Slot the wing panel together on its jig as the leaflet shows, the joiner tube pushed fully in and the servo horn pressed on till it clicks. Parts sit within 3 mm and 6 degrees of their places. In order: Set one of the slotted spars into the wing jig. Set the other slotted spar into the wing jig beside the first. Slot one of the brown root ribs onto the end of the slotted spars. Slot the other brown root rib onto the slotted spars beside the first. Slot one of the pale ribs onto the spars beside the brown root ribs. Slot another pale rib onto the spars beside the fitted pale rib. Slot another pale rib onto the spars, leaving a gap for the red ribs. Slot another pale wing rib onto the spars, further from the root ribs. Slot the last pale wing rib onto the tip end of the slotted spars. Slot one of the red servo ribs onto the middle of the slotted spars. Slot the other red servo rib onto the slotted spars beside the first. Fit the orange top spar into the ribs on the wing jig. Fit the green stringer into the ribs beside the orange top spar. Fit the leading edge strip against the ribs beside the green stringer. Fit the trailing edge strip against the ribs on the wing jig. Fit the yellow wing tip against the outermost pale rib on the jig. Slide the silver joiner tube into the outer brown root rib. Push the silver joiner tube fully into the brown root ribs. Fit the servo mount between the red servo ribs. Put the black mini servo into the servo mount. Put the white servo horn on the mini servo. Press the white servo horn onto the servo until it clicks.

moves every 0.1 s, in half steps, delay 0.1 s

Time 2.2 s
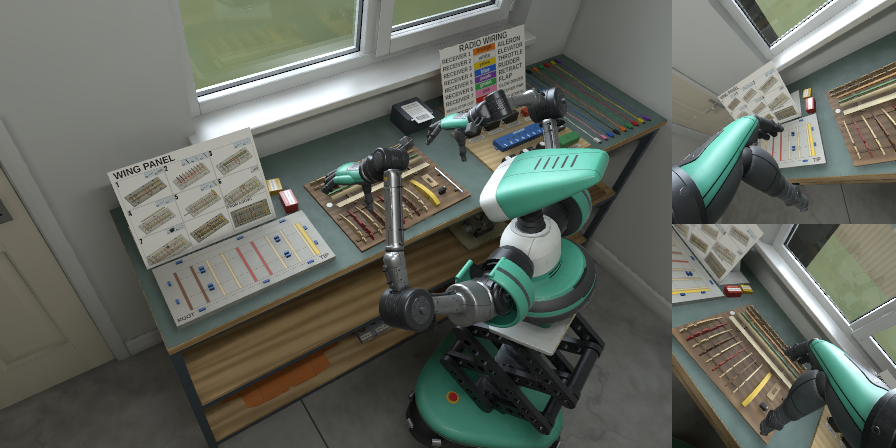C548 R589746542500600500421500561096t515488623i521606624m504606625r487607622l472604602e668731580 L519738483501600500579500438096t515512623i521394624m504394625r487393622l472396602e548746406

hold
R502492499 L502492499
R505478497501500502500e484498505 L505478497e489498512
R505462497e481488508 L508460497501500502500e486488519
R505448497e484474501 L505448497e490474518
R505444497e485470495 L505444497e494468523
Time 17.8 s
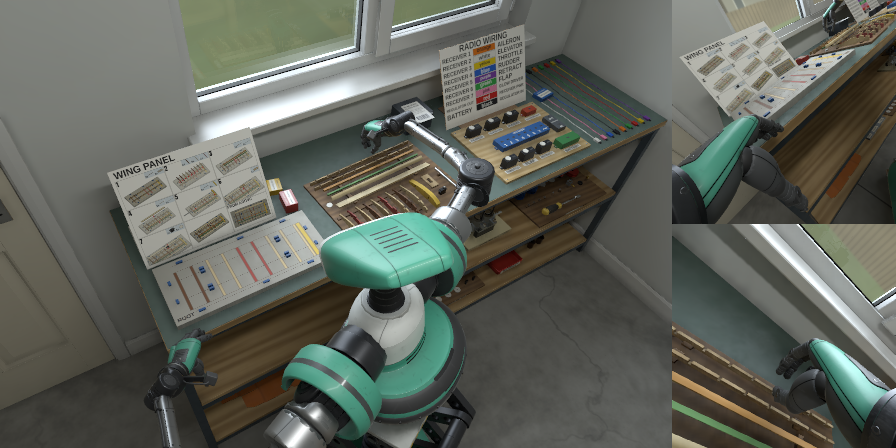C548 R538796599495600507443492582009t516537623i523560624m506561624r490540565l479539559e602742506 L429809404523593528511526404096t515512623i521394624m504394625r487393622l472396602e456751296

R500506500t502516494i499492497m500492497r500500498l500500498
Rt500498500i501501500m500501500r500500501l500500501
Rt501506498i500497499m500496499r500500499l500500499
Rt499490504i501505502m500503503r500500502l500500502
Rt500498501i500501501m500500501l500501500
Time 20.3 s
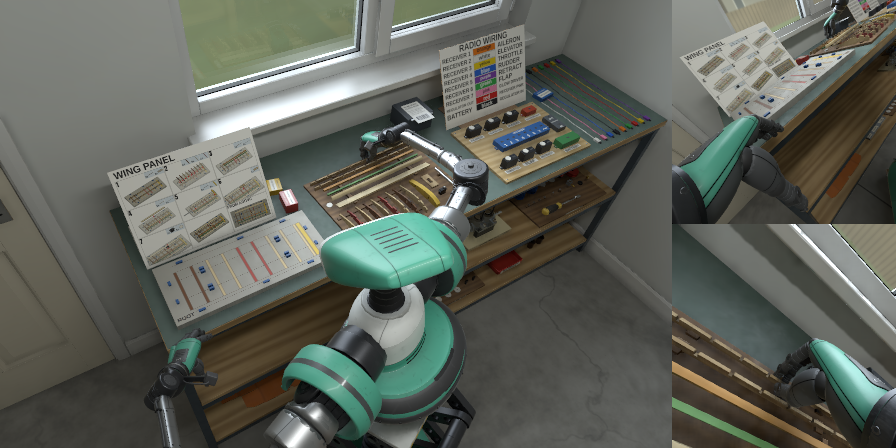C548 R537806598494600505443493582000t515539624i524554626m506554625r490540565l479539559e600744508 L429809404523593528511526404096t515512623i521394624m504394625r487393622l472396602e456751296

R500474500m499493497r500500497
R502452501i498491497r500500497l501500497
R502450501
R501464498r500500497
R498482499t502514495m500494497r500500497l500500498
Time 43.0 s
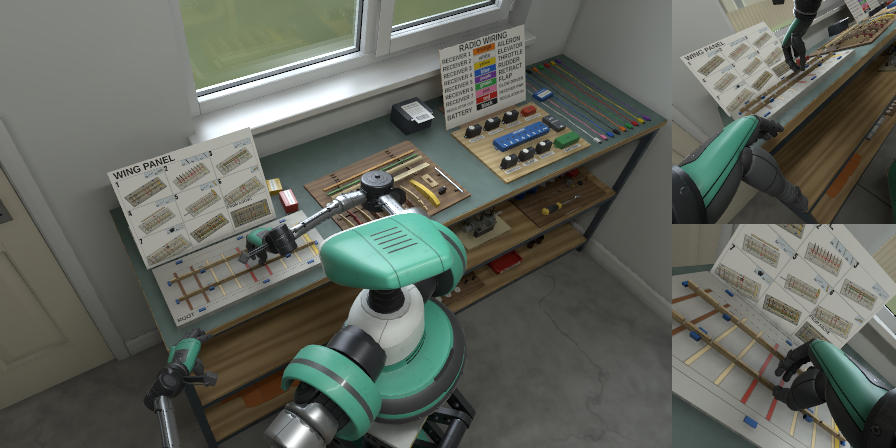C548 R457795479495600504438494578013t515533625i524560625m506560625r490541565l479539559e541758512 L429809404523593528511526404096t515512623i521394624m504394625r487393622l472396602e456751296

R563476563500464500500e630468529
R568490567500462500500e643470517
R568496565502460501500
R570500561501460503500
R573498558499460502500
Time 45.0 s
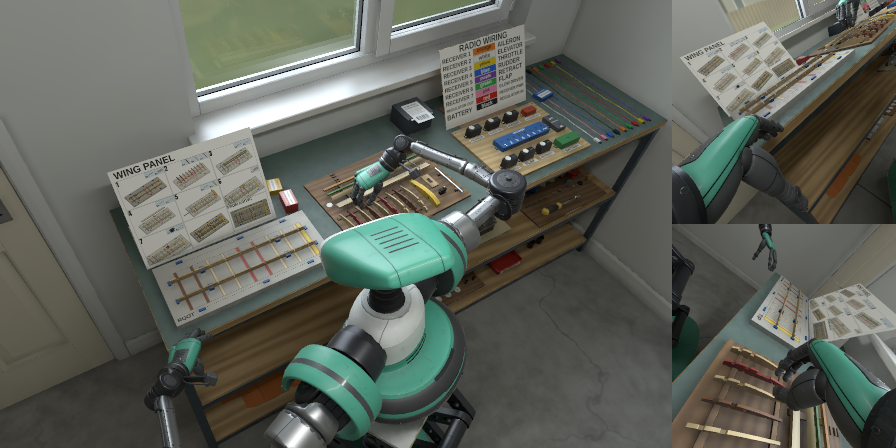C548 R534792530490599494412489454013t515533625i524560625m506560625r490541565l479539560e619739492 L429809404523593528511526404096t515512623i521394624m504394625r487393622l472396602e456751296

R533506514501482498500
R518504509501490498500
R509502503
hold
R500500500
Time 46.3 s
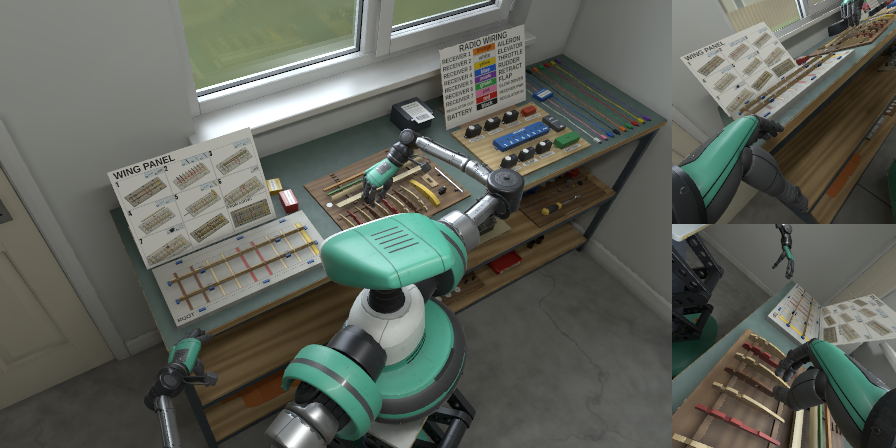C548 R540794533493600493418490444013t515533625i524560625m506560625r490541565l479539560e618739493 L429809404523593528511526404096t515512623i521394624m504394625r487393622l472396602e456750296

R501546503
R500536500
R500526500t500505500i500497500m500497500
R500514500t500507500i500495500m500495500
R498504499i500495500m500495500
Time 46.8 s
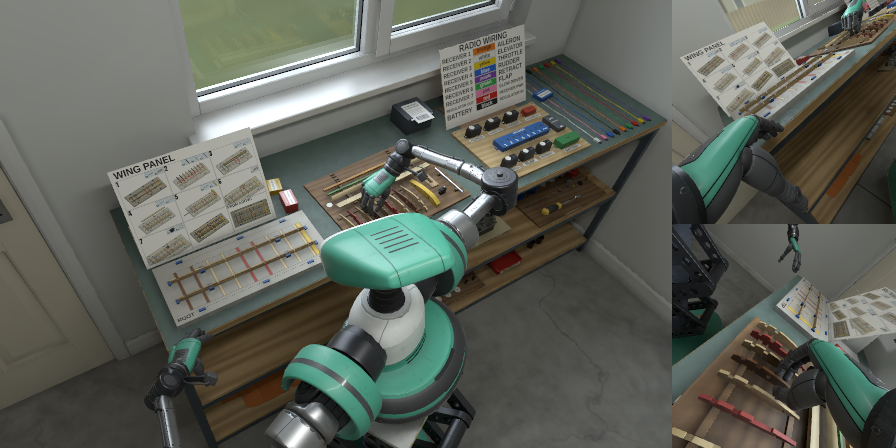C548 R540805534494600493418491443011t515534625i524560626m506560625r490541565l479539560e616740496 L429809404523593528511526404096t515512623i521394624m504394625r487393622l472396602e456750296

Rt500507500i500494500m500495500
Rt500503500i500494500m500494500
Rt500506498i499498499m500498499
Rt501513495i498496497m500496497r500500498l500500498
Rt502519492i498494496m499494495r500500497l501500497
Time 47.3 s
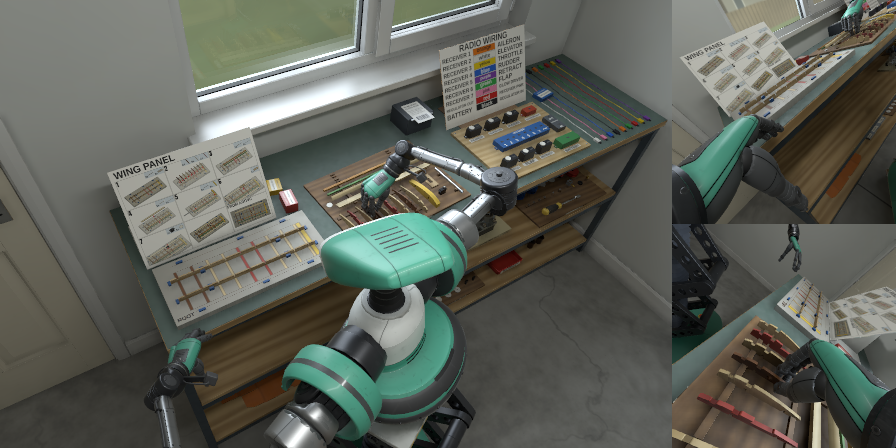C548 R540805534494600493418491443001t515539626i524554626m506554626r490541565l479539560e616740496 L429809404523593528511526404096t515512623i521394624m504394625r487393622l472396602e456750296

R500496500t502518493
R501478498i499492497m499492496r500500497l501501497
R501460498r500500497
R500460500l500500498
R500470500r500500497l500500498
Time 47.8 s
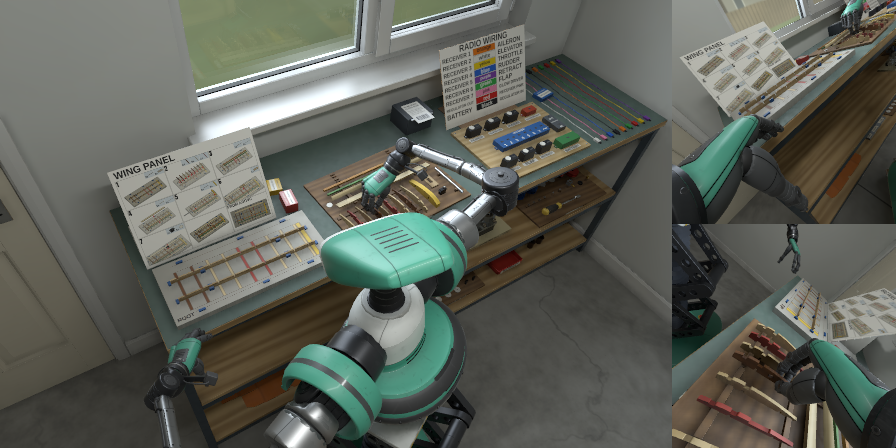C548 R540801534494600493418491443000t515541624i524555625m506555625r490541561l479540555e617739495 L429809404523593528511526404096t515512623i521394624m504394625r487393622l472396602e456750296

R500484500
Rr500501497l500501498
hold
hold
R477490487r499501499l500501498
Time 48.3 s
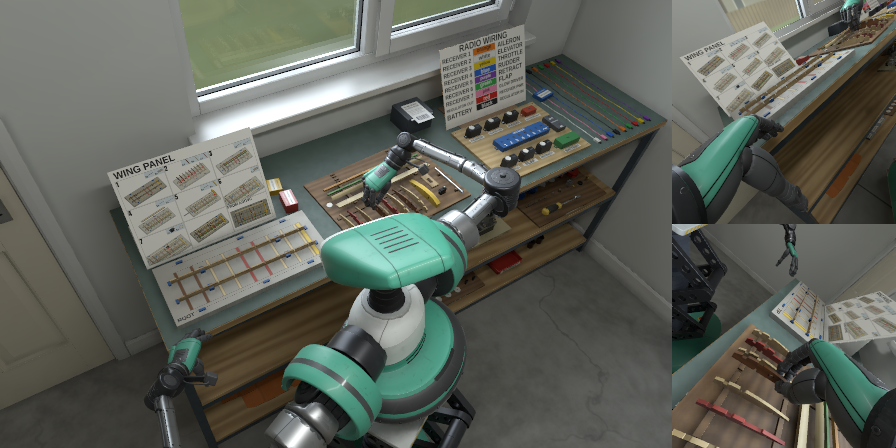C548 R540797534494600493418491443000t515541624i524555625m506555625r491541557l479540553e617739495 L429809404523593528511526404096t515512623i521394624m504394625r487393622l472396602e456750296

R452482474e493508508
R422484462
R407492452500502500500i498491497r500501499
R398496447
R398498447
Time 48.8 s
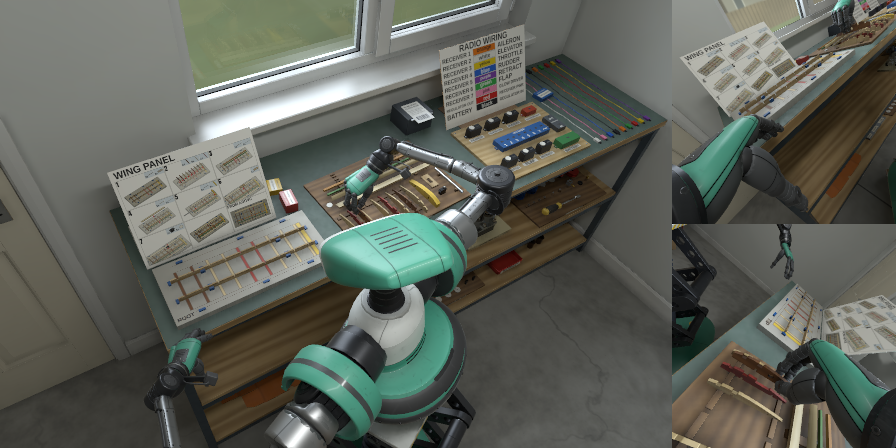C548 R521795523495600493418492443000t515541624i524555625m506555625r490543556l478541551e612741500 L429809404523593528511526404096t515512623i521394624m504394625r487393622l472396602e456751296

R396500446500502500500
R396500446
R398498447
R398498447
R398500447499502502500
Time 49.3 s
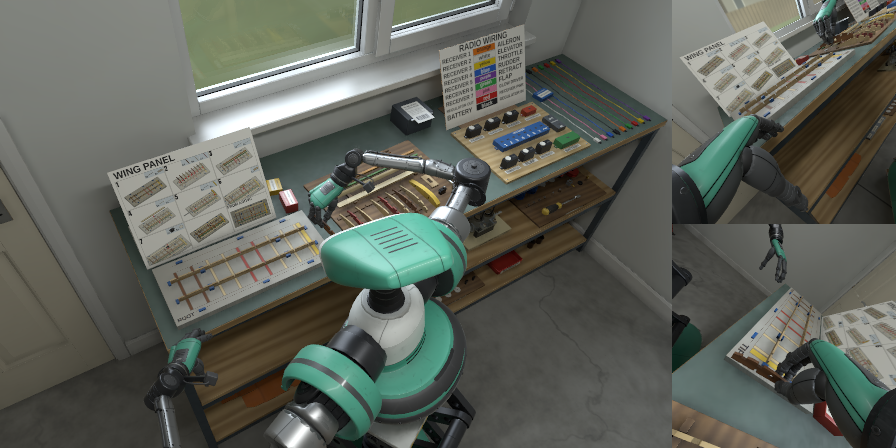C548 R497795510495600493417493444000t515541624i524555625m506555625r490543556l478541551e600743508 L429809404523593528511526404096t515512623i521394624m504394625r487393622l472396602e456751296

R398500447
R398498447e410510532
R397498448
R397498448500502500500
R398500447
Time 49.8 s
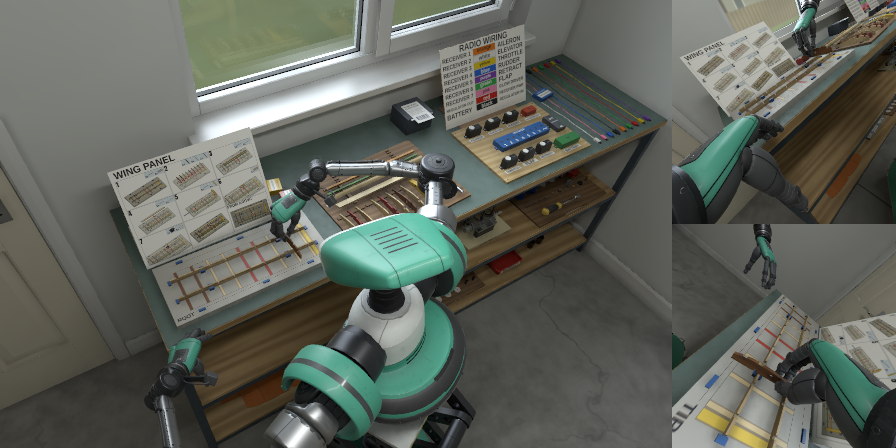C548 R471794495495600493417492445000t515541624i524555625m506555625r490543556l478541551e578747516 L429809404523593528511526404096t515512623i521394624m504394625r487393622l472396602e456751296

R398500447
R398500447
R398500447e397500491
R397500448499502502500e396496482
R397500448
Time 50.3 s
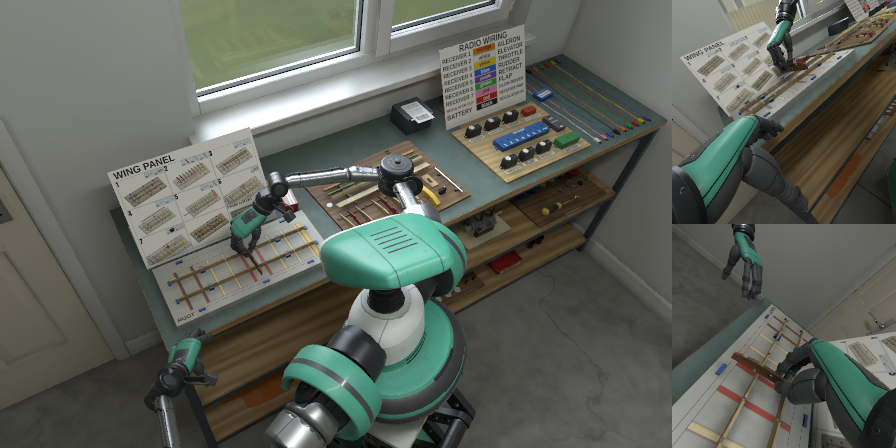C548 R444794480496600493417493445000t515541624i524555625m506555625r490543556l478541551e550749516 L429809404523593528511526404096t515512623i521394624m504394625r487393622l472396602e456751296

R399500449502502501500
R399500449502502501500
R397498448
R399500451e403496438
R404500453502502501500e412494430
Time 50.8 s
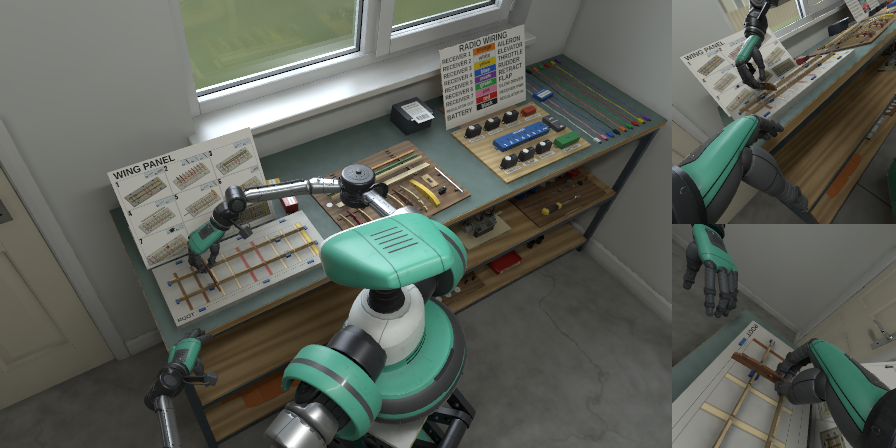C548 R418794465496600492416493446000t515541624i524555625m506555625r490543556l478541551e523750504 L429809404523593528511526404096t515512623i521394624m504394625r487393622l472396602e456751296

R425500465e432496440
R449500475
R472500490499502502500
R485498495
R494500500
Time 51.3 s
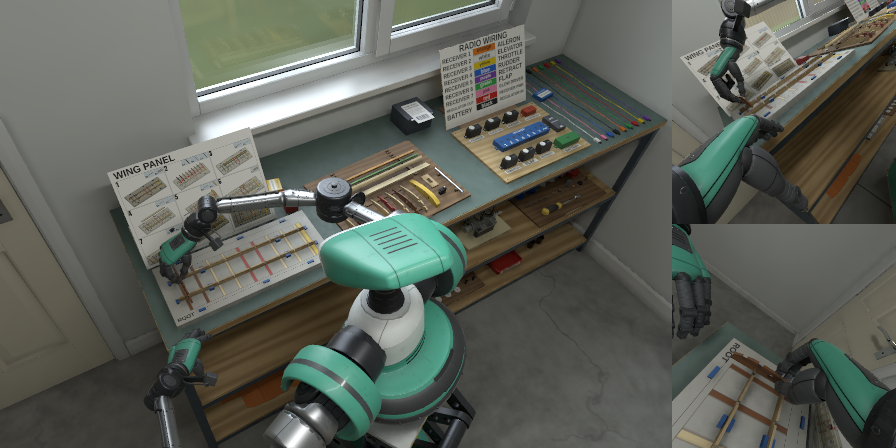C548 R403794456496600492415493448000t515541624i524555625m506555625r490543556l478541551e507749489 L429809404523593528511526404096t515512623i521394624m504394625r487393622l472396602e456751296

hold
hold
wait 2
Rt503516494i497491496
hold
hold
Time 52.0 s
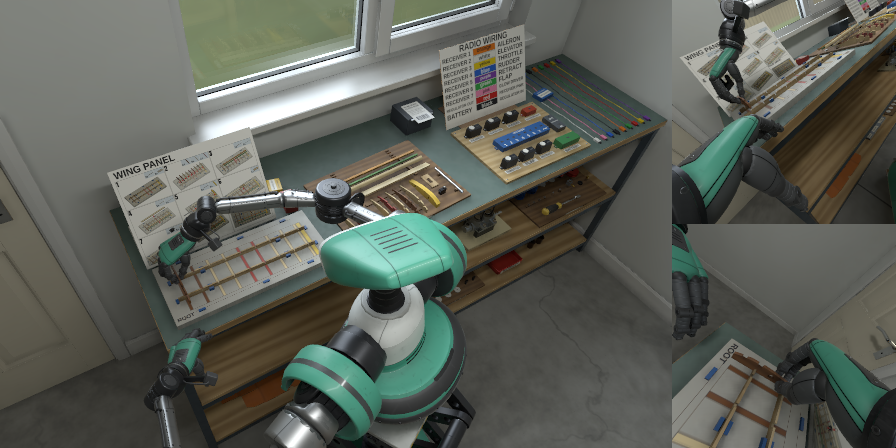C548 R403794457496600492415492448000t515541624i524555625m506555625r490543556l478541551e507749489 L429809404523593528511526404096t515512623i521394624m504394625r487393622l472396602e456751296

R499510502503502499500
R499518504505504498500
R499518504
R499510504503502499500
R499506502
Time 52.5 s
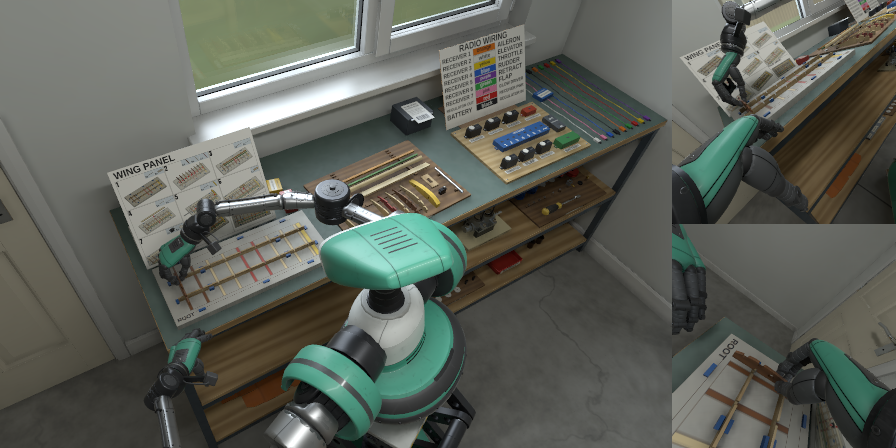C548 R402798457497600495414495449000t515541624i523555625m506555625r490543556l478541551e506750489 L429809404523593528511526404096t515512623i521394624m504394625r487393622l472396602e456751296

hold
hold
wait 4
R500508500500498500500
R501520498500496500500
R501526498500496500500
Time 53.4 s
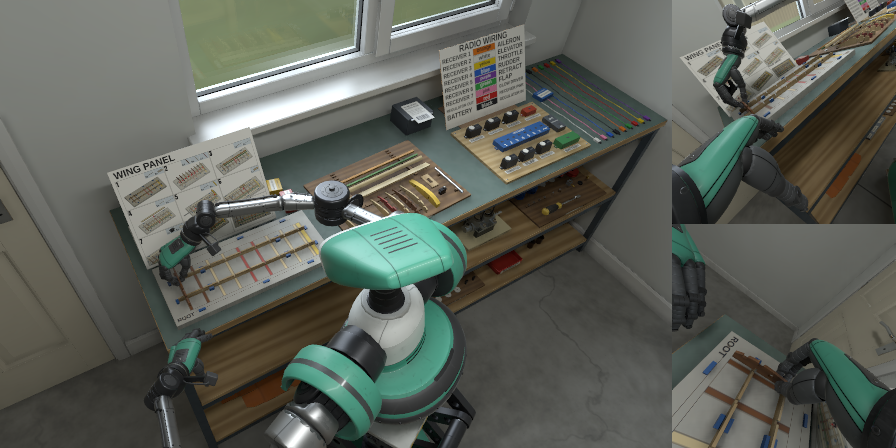C548 R402799457497600495414495449000t515541624i523555625m506555625r490543556l478541551e506750488 L429809404523593528511526404096t515512623i521394624m504394625r487393622l472396602e456751296

R500522500
R500514500
hold
hold
hold
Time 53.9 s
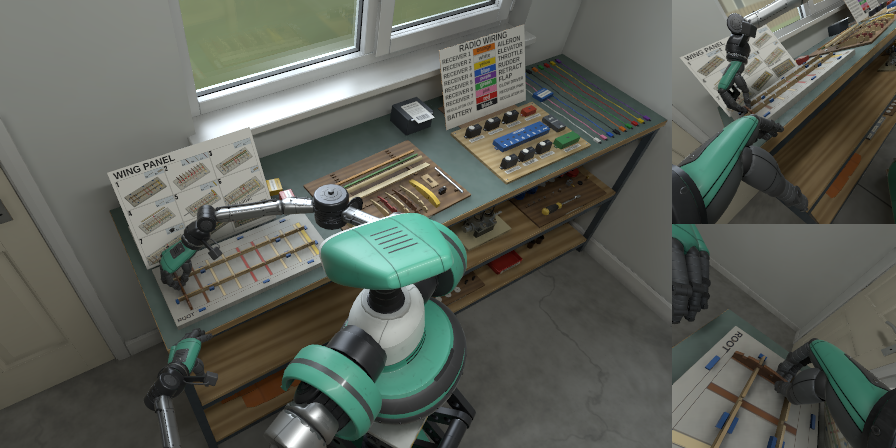C548 R402803457497600495415495447000t515541624i523555625m506555625r490543556l478541551e506753487 L429809404523593528511526404096t515512623i521394624m504394625r487393622l472396602e456751296

hold
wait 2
Rt501508497i499495498m500496498
Rt500499500i500499500m500499500
Ri500501500m500501500
Rt500499500i500502500m500502500
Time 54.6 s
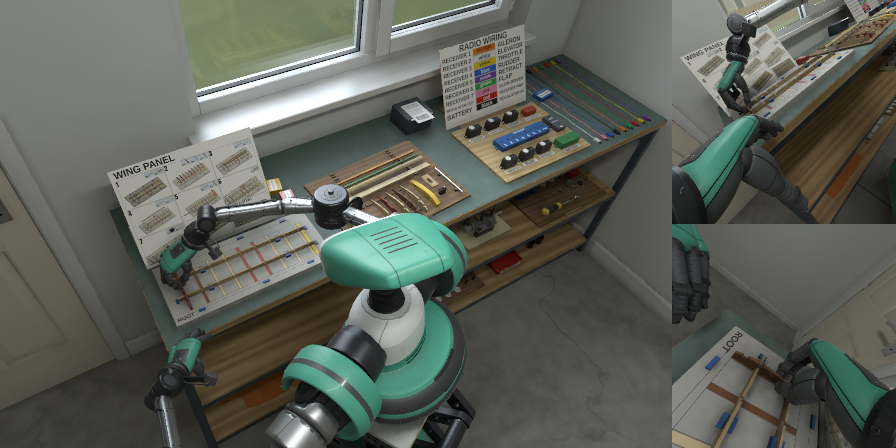C548 R402803457497600495415495447001t515539625i523555625m506555625r490543556l478541551e506753487 L429809404523593528511526404096t515512623i521394624m504394625r487393622l472396602e456751296

Rt500499500i500503500m500503500
Rt500498500i500503500m500503500
Rt500494500i500504500m500504500r500500503l500500502
Ri500502500m500502500r500499504l500499503
Rt501496500r500497505l501498506
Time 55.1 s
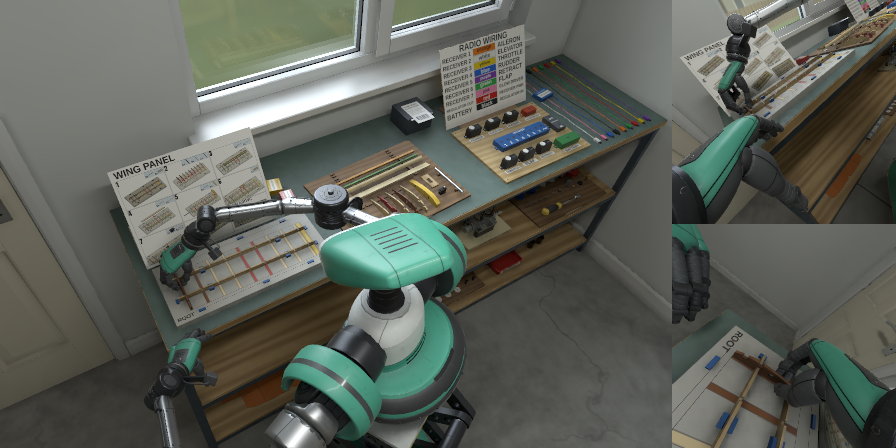C548 R402803457497600495415495447010t514535625i523560625m506560625r490543557l478541552e506753487 L429809404523593528511526404096t515512623i521394624m504394625r487393622l472396602e456751296

Ri501500500r500498506l500499504
Rr500500504
Rr500501503l500500502
Rr500500502
hold
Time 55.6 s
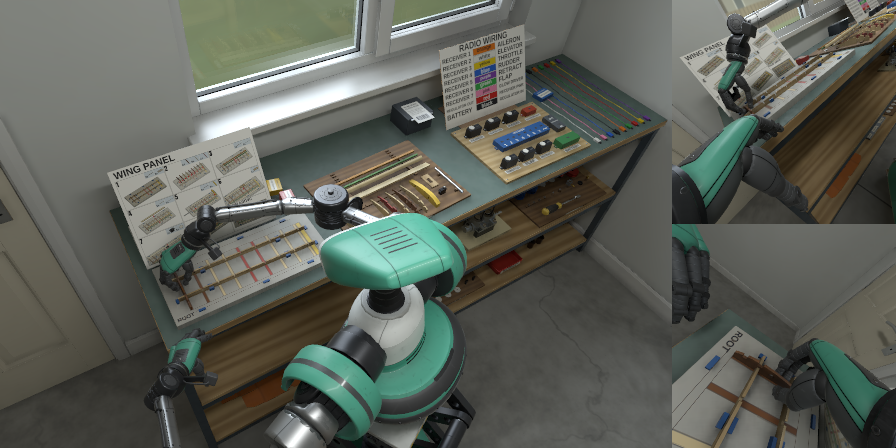C548 R402803457497600495415495447012t515533625i524560625m506560625r490541564l478540557e506753487 L429809404523593528511526404096t515512623i521394624m504394625r487393622l472396602e456751296

R500494500l500500502
R500484500r500500501
R508470503l501500501
R518456509
R539452520e534472542
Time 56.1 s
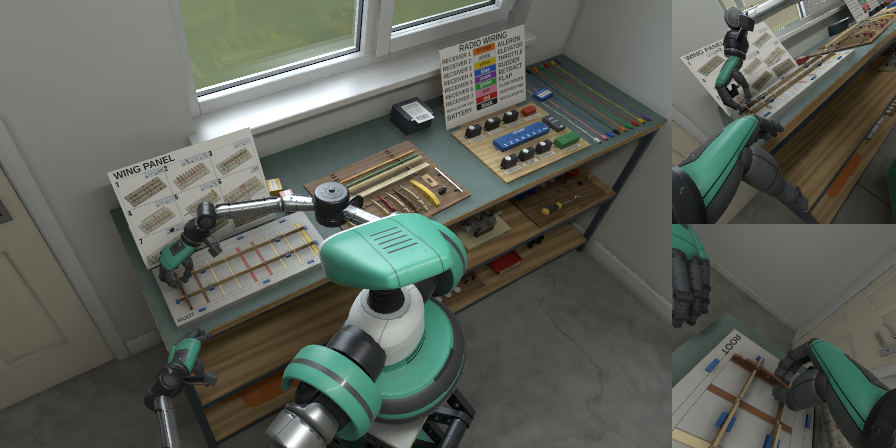C548 R403799458497600495415495447012t515533625i524560625m506560625r490541566l479540559e506751488 L429809404523593528511526404096t515512623i521394624m504394625r487393622l472396602e456751296

R566460536e563476563
R587476548e580486573
R596490551498498499500e590498568
R598498552e594502559
R598500552e599502550
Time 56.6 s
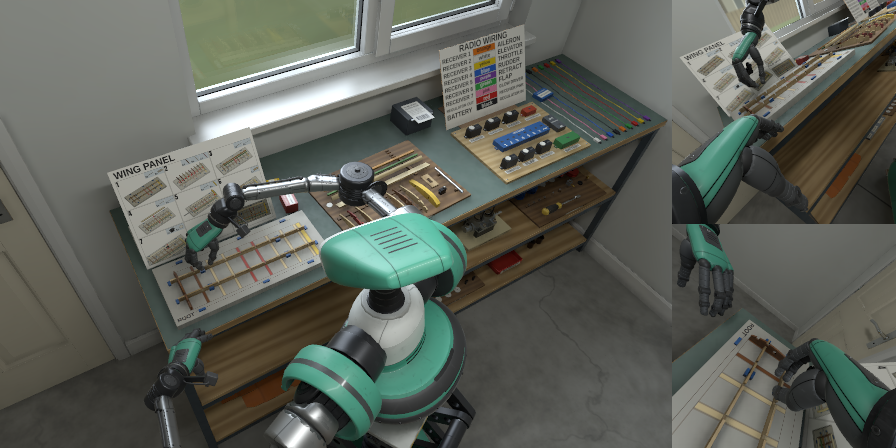C548 R422792469496600495415494447012t515533625i524560625m506560625r490541566l479540559e522747504 L429809404523593528511526404096t515512623i521394624m504394625r487393622l472396602e456751296

R599502550e595502543
R598500552500498500500e598502535
R598500552e603502526
R600500553e602504517
R600500553e600500510
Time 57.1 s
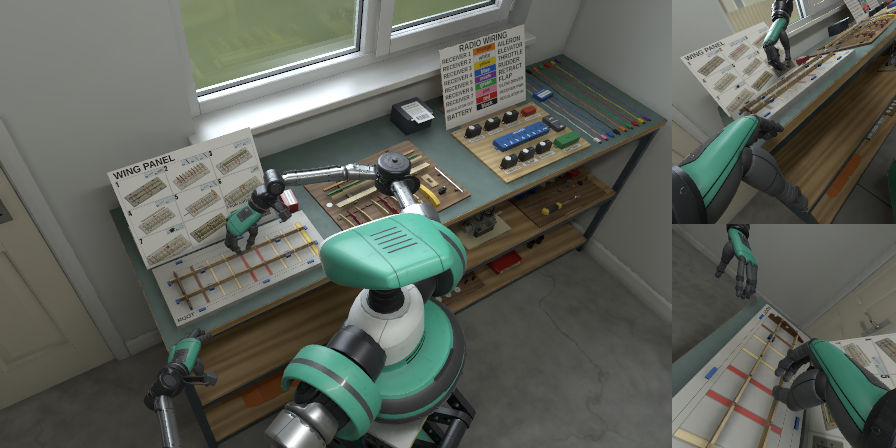C548 R447792483495600495416494446012t515533625i524560625m506560625r490541566l479540559e548747515 L429809404523593528511526404096t515512623i521394624m504394625r487393622l472396602e456751296

R600502553499498497500e599498503
R598502554e597496496
R598502554
R598502552
R598500552500498500500
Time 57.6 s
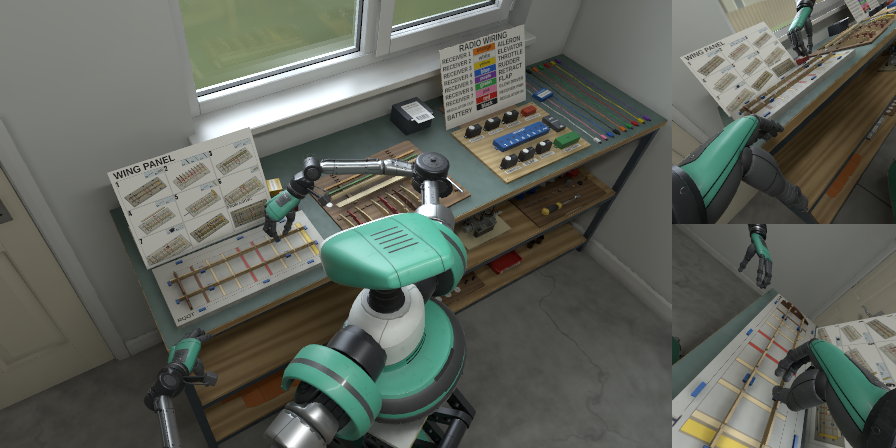C548 R472792498496600495416494446012t515533625i524560625m506560625r490541566l479540559e574747517 L429809404523593528511526404096t515512623i521394624m504394625r487393622l472396602e456751296

R598500552
R598500552
R598500552
R598500552498498499500
R598500554
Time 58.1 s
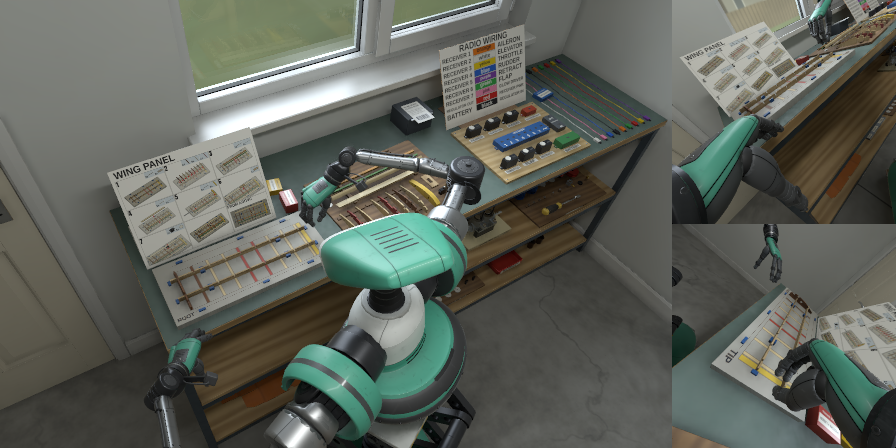C548 R497792512495600495417493445012t515533625i524560625m506560625r490541566l479540559e596744510 L429809404523593528511526404096t515512623i521394624m504394625r487393622l472396602e456751296

R596500553e555492465
R596500551e546496466
R596500551
R598500552t500501500
R598500552
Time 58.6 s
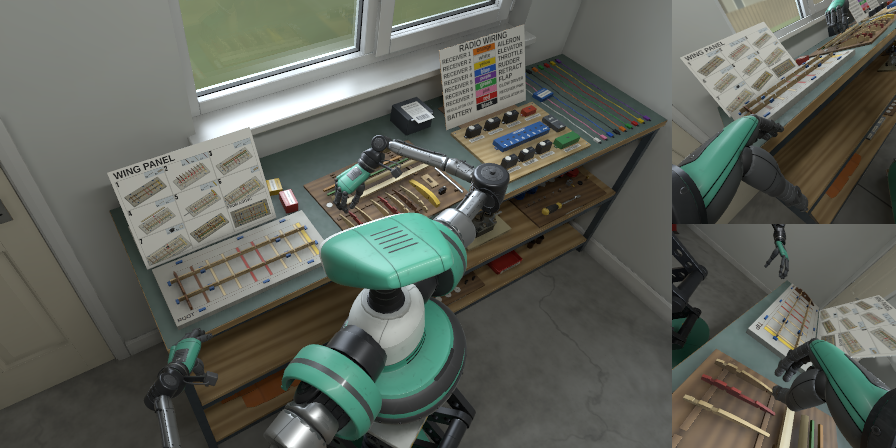C548 R522792526494600494417492445012t515533625i524560625m506560625r490541566l479540559e611741501 L429809404523593528511526404096t515512623i521394624m504394625r487393622l472396602e456751296

R596500551501498498500
R596500551
R596500551498498499500
R596500551
R594504551
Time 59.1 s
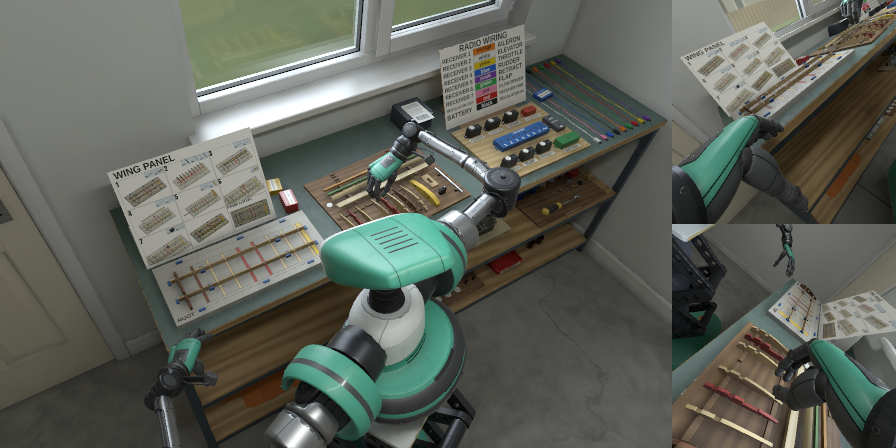C548 R549792542494600493418491444012t515534625i524560625m506560625r490541566l479540559e617740495 L429809404523593528511526404096t515512623i521394624m504394625r487393622l472396602e456751296

R591510548
R573518539
R548524526501498498500
R525522513
R509516505
